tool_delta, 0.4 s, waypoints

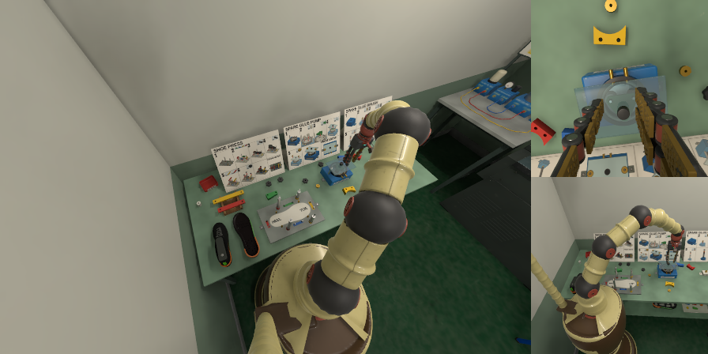R 491 802 645, 1 100 -2, -96 1 -29, 40. Base. Camera 1014, 0 84 55, 100 0 0

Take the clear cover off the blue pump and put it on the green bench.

R462504522500499487500 B500500500
